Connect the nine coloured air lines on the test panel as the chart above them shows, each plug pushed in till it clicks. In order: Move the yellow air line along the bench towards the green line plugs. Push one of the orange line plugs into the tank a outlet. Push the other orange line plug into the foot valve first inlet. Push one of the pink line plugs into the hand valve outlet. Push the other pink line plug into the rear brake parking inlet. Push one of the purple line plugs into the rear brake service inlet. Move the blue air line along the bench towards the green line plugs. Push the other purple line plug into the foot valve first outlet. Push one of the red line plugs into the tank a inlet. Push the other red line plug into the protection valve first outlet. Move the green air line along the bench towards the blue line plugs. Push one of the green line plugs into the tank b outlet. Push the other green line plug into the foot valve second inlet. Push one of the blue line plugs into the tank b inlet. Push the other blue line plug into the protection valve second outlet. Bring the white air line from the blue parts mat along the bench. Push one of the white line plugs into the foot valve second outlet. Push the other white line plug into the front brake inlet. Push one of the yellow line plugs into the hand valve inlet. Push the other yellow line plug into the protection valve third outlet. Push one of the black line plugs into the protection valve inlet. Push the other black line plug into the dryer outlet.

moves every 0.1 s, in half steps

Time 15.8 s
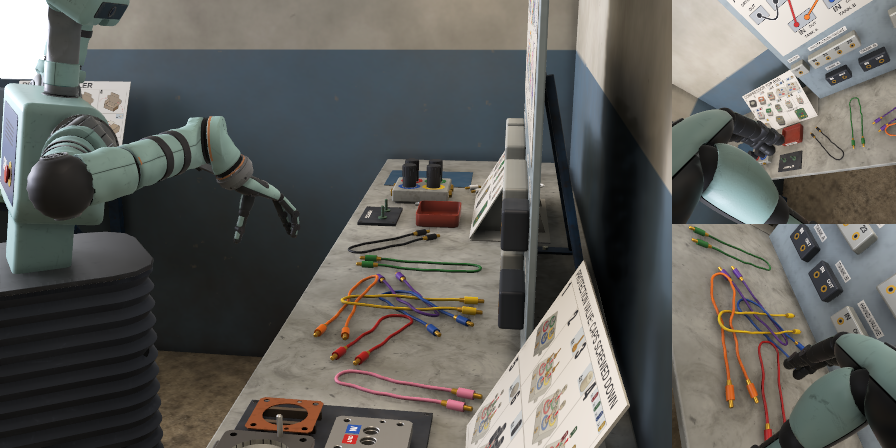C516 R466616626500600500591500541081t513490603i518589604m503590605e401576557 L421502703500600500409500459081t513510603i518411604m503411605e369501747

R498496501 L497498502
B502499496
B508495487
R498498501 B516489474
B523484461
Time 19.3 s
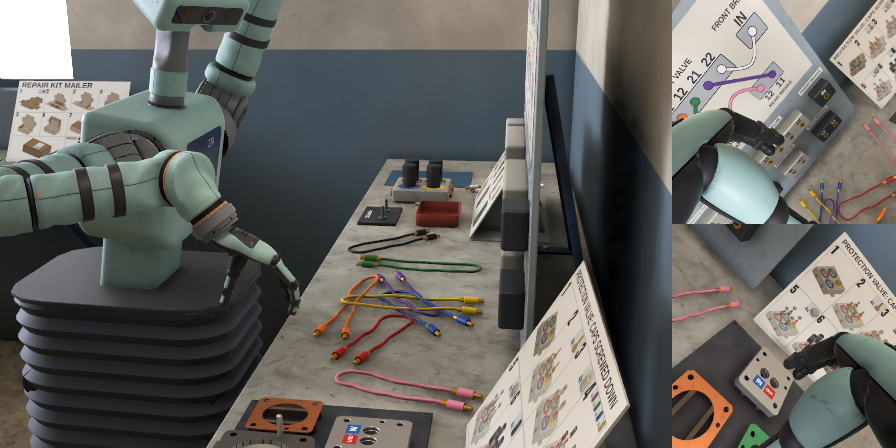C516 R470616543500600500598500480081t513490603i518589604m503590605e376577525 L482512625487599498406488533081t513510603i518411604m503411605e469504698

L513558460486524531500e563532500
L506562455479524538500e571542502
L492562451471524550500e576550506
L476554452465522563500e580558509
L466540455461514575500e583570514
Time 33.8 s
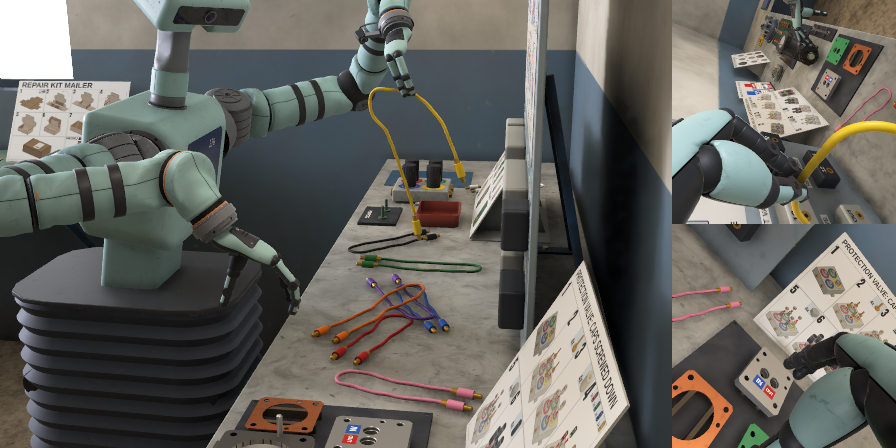C516 R470616543500600500598500480081t513490603i518589604m503590605e376577525 L531560664532594487519507598000t512467606i519457606m503455607e509570742

hold
hold
hold
hold
hold
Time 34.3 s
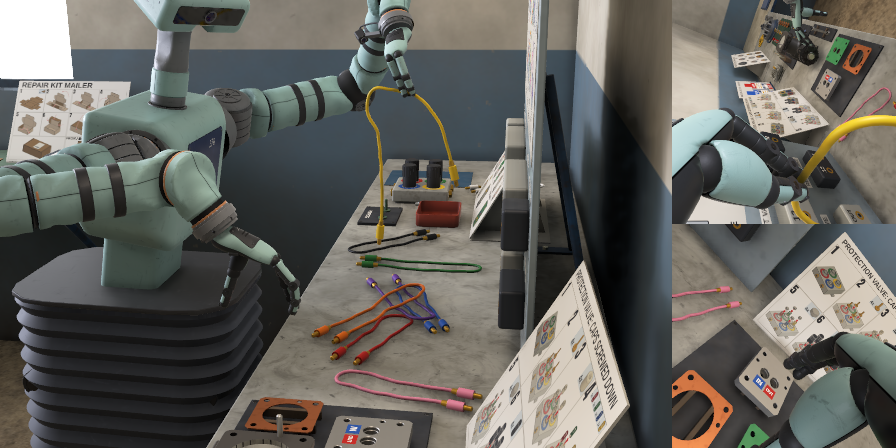C516 R470616543500600500598500480081t513490603i518589604m503590605e376577525 L531560664532594487519507598000t512467606i519457606m503455607e509570742

hold
hold
hold
hold
hold
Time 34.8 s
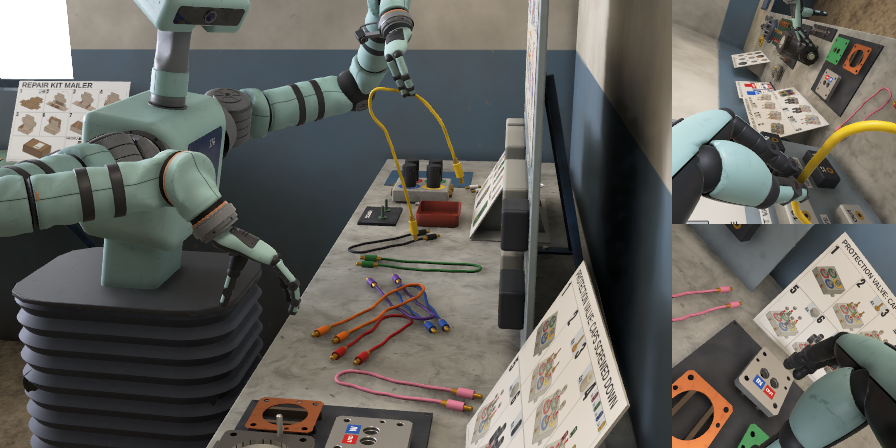C516 R470616543500600500598500480081t513490603i518589604m503590605e376577525 L531560664532594487519507598000t512467606i519457606m503455607e509570742

hold
hold
hold
hold
hold
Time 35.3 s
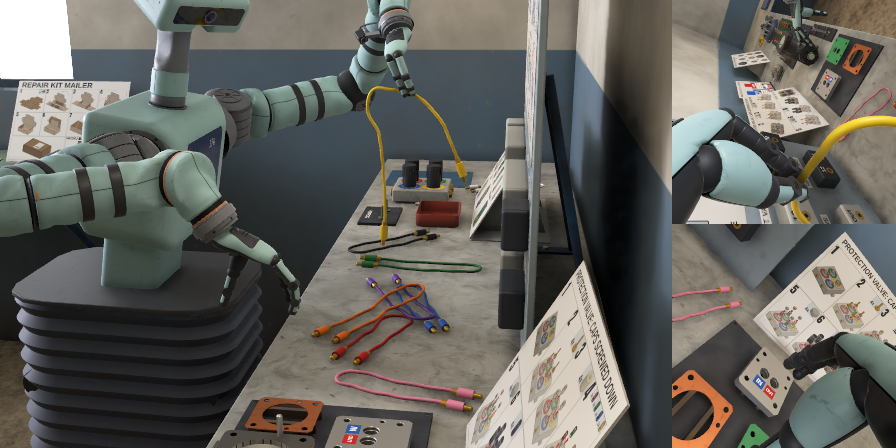C516 R470616543500600500598500480081t513490603i518589604m503590605e376577525 L531560664532594487519507598000t512467606i519457606m503455607e509570742

hold
hold
hold
hold
hold
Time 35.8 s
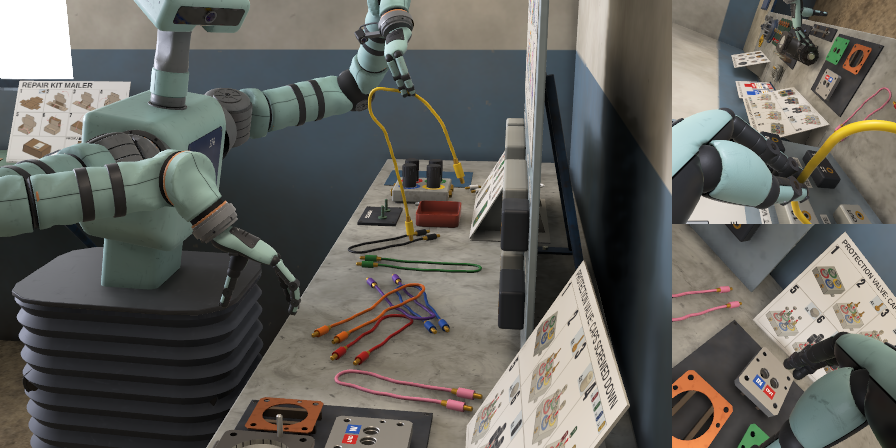C516 R470616543500600500598500480081t513490603i518589604m503590605e376577525 L531560664532594487519507598000t512467606i519457606m503455607e509570742

hold
hold
hold
hold
hold
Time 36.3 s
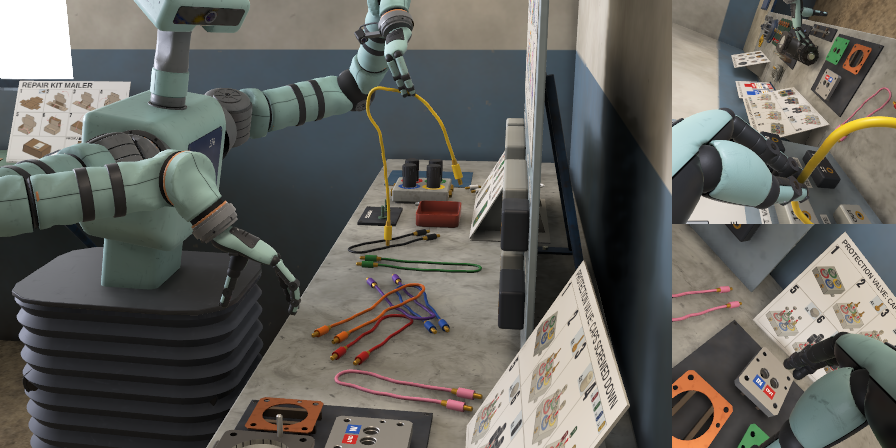C516 R470616543500600500598500480081t513490603i518589604m503590605e376577525 L531560664532594487519507598000t512467606i519457606m503455607e509570742

hold
hold
hold
hold
hold
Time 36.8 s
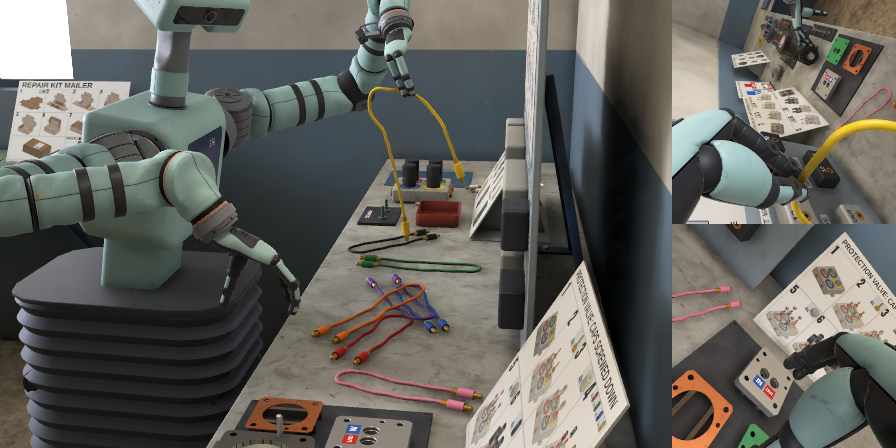C516 R470616543500600500598500480081t513490603i518589604m503590605e376577525 L531560664532594487519507598000t512467606i519457606m503455607e509570742

hold
hold
hold
hold
hold
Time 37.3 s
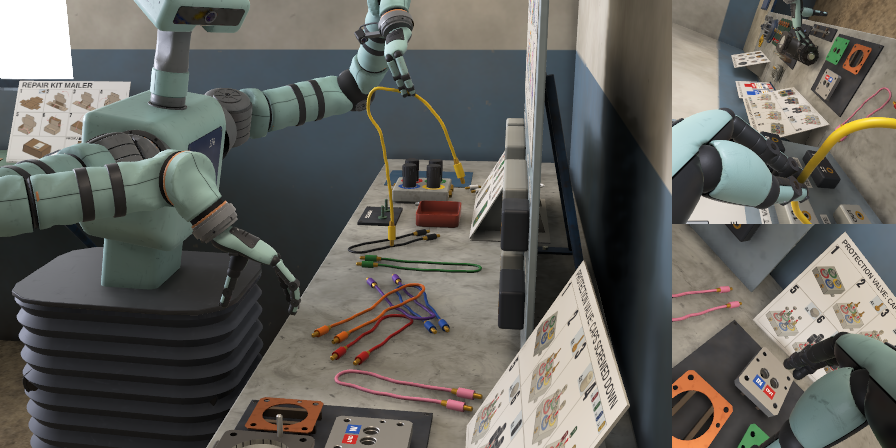C516 R470616543500600500598500480081t513490603i518589604m503590605e376577525 L531560664532594487519507598000t512467606i519457606m503455607e509570742

hold
hold
hold
hold
hold
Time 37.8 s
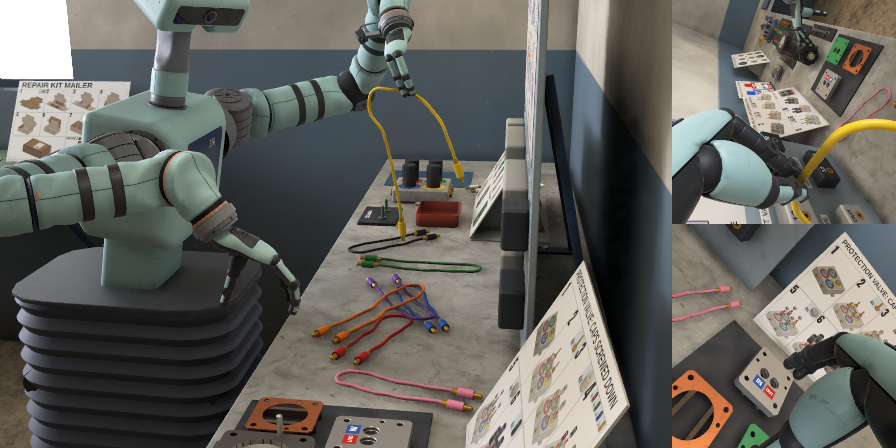C516 R470616543500600500598500480081t513490603i518589604m503590605e376577525 L531560664532594487519507598000t512467606i519457606m503455607e509570742

hold
hold
hold
hold
hold
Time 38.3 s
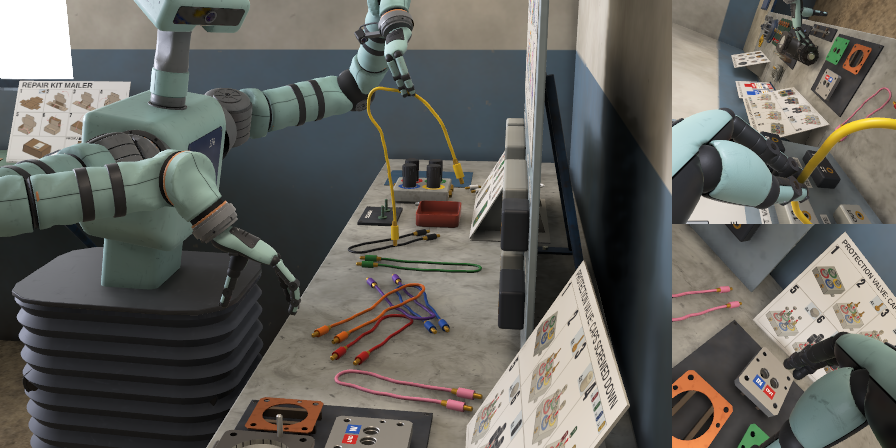C516 R470616543500600500598500480081t513490603i518589604m503590605e376577525 L531560664532594487519507598000t512467606i519457606m503455607e509570742

hold
hold
hold
hold
hold
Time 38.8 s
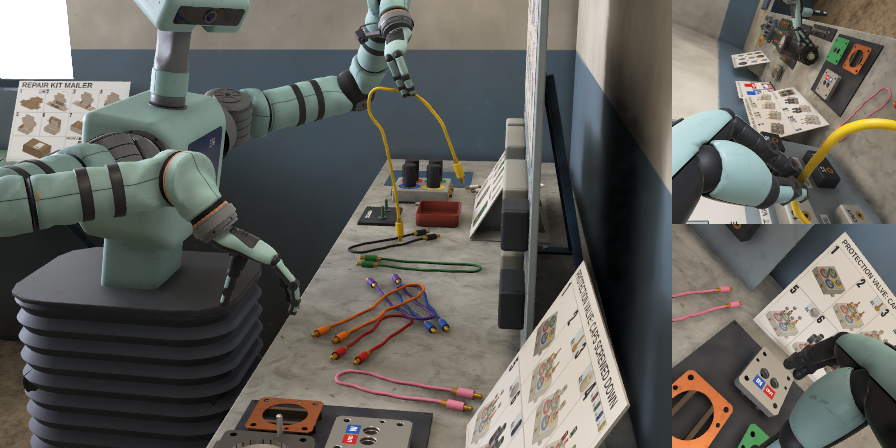C516 R470616543500600500598500480081t513490603i518589604m503590605e376577525 L531560664532594487519507598000t512467606i519457606m503455607e509570742

hold
hold
hold
hold
hold
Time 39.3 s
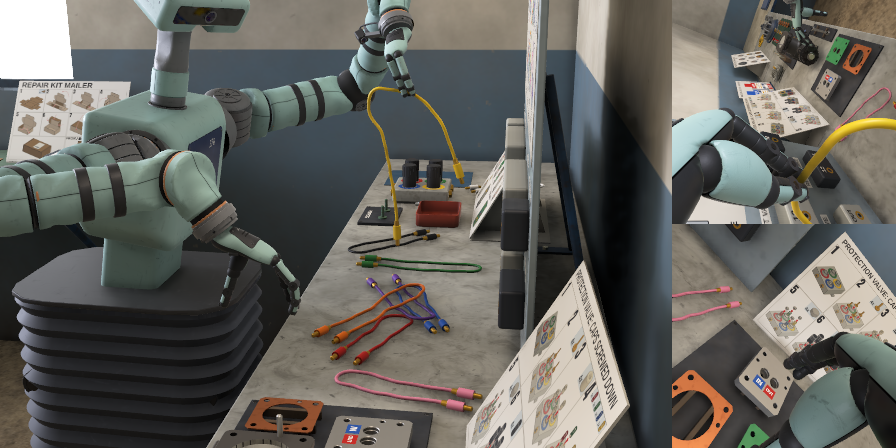C516 R470616543500600500598500480081t513490603i518589604m503590605e376577525 L531560664532594487519507598000t512467606i519457606m503455607e509570742

hold
hold
hold
hold
hold
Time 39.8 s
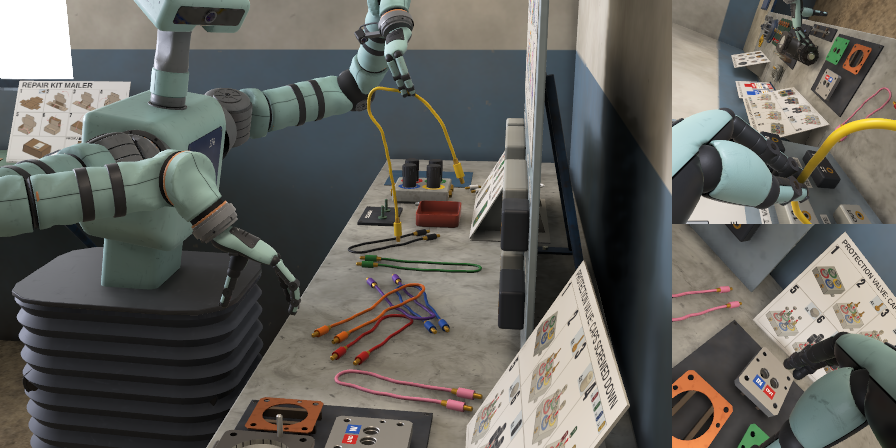C516 R470616543500600500598500480081t513490603i518589604m503590605e376577525 L531560664532594487519507598000t512467606i519457606m503455607e509570742

hold
hold
hold
hold
hold
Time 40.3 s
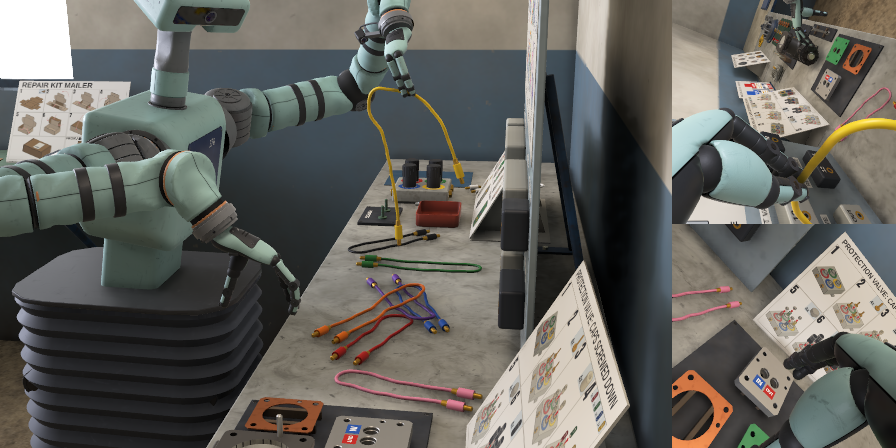C516 R470616543500600500598500480081t513490603i518589604m503590605e376577525 L531560664532594487519507598000t512467606i519457606m503455607e509570742

hold
hold
hold
hold
hold
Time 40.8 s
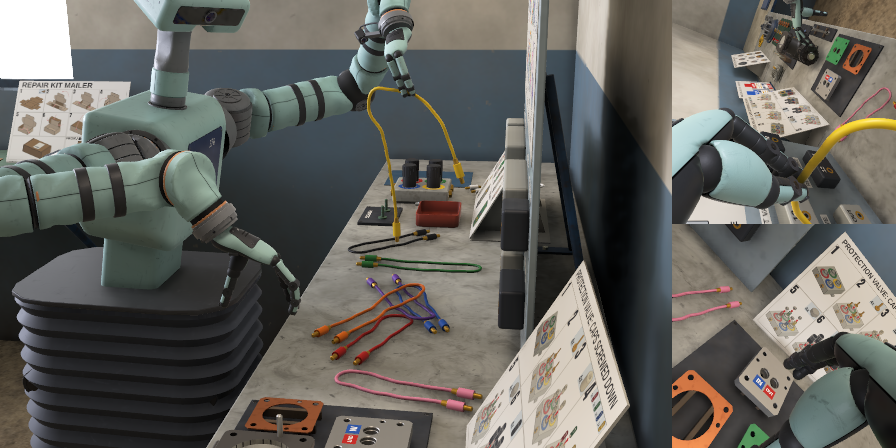C516 R470616543500600500598500480081t513490603i518589604m503590605e376577525 L531560664532594487519507598000t512467606i519457606m503455607e509570742

hold
hold
hold
hold
hold
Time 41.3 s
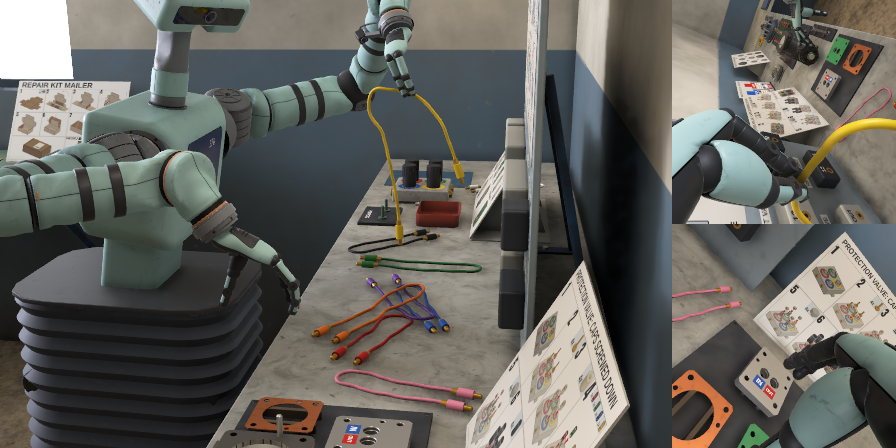C516 R470616543500600500598500480081t513490603i518589604m503590605e376577525 L531560664532594487519507598000t512467606i519457606m503455607e509570742

hold
hold
hold
hold
hold
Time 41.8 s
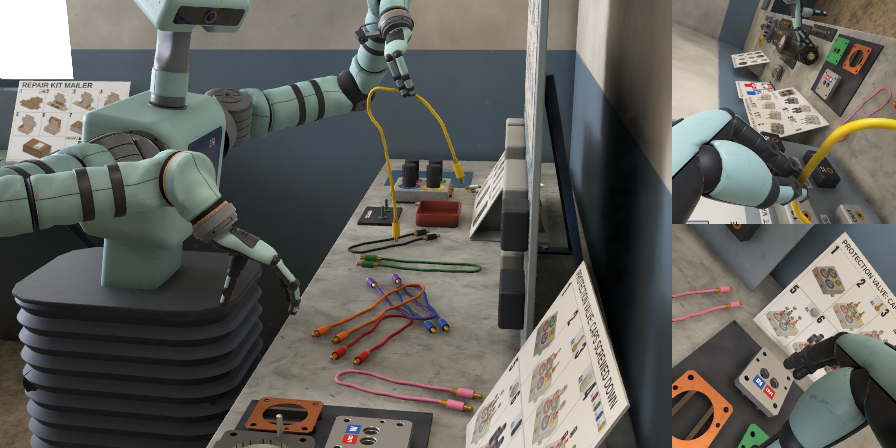C516 R470616543500600500598500480081t513490603i518589604m503590605e376577525 L531560664532594487519507598000t512467606i519457606m503455607e509570742

hold
L503500517
L510504533
L518508550
L521510562
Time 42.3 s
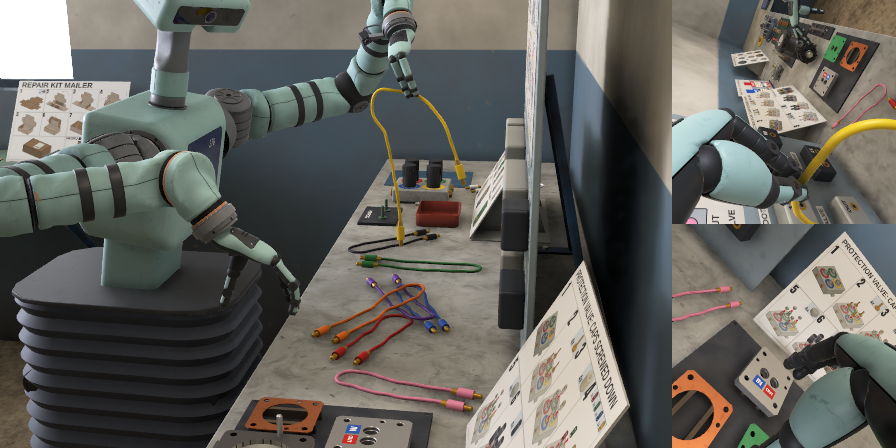C516 R470616543500600500598500480081t513490603i518589604m503590605e376577525 L533562671532594487519507598000t512467606i519457606m503455607e506572746

L523512570
L525512574t501485495i498509496e479520531
L525514574t501483494i498510496
L525514574502498499500
L525514574502496499500
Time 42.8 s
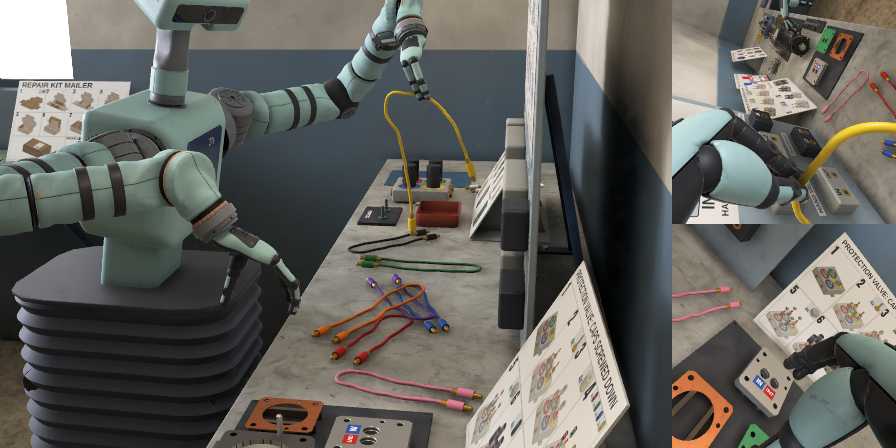C516 R470616543500600500598500480081t513490603i518589604m503590605e376576525 L540566688532594487519507598000t512467606i518457606m503455607e499577756

L525514574502494499500
L523518575502492499500
L522518573501494502500
L522518573501494502500
L522520573502494499500
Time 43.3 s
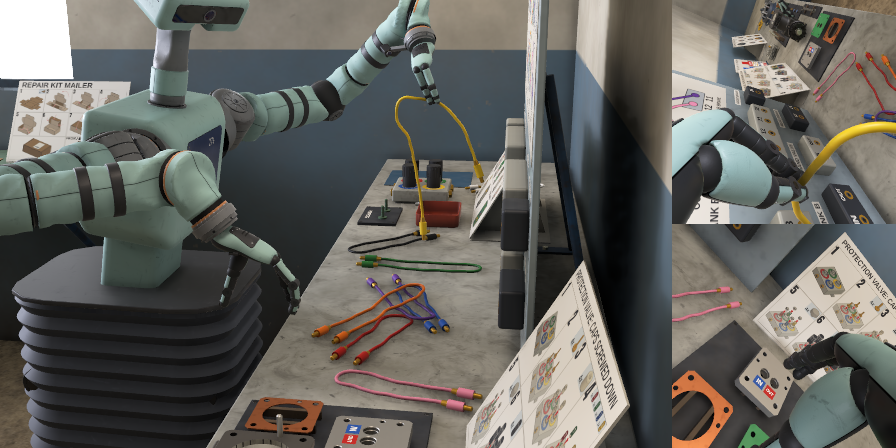C516 R470616543500600500598500480081t513490603i518589604m503590605e376576525 L548572711532594489513507599000t512467606i518457606m503455607e492579764

L521520571502496499500e487512513
L520522572502496499500e489514509
L521524571
L520524569
L519526568
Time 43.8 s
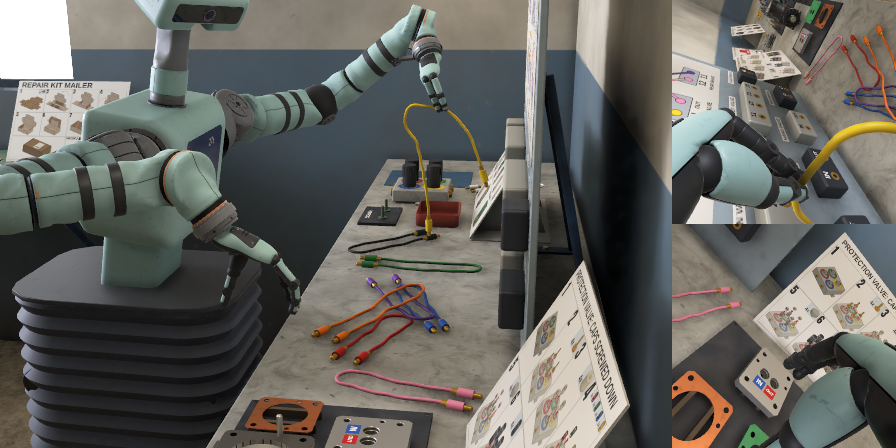C516 R470616543500600500598500480081t513490603i518589604m503590605e376576525 L554579731533594489511507599000t512467606i518457606m503455607e488582767

L517524564
L515522556
L514518547
L511514538
L506510526
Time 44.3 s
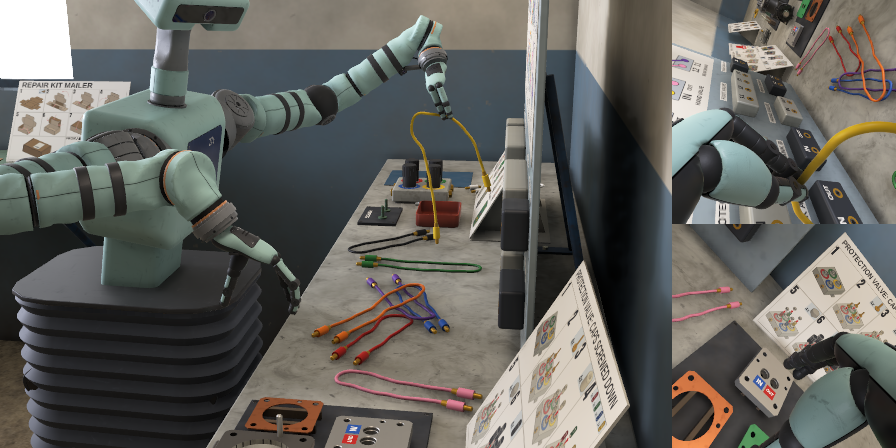C516 R470616543500600500598500480081t513490603i518589604m503590605e376576525 L559585746533594489511507599000t512467606i518458606m503455607e488582767

L501502513
Lt502485496i499509497
L497496499t502489497i500506498m500506497
Lt501490497
hold
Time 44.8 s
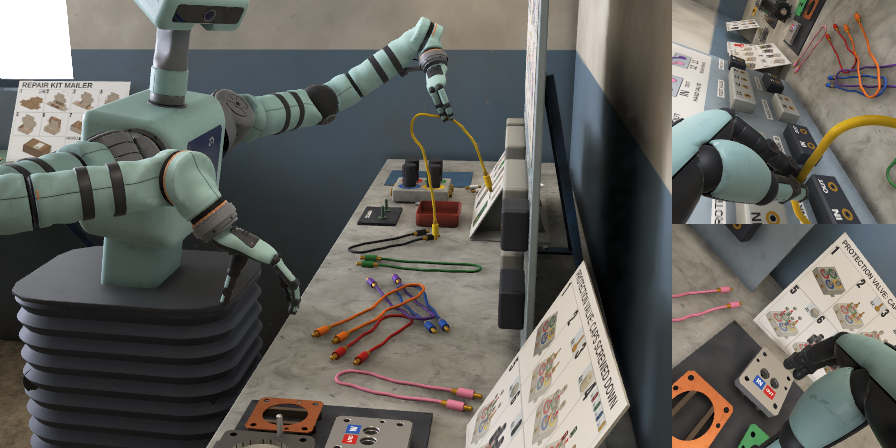C516 R470616543500600500598500480081t513490603i518589604m503590605e376576525 L559586748533594490511507599000t512466606i518456606m503455607e489582767

hold
Lt501490497
L496496498
hold
L497496499
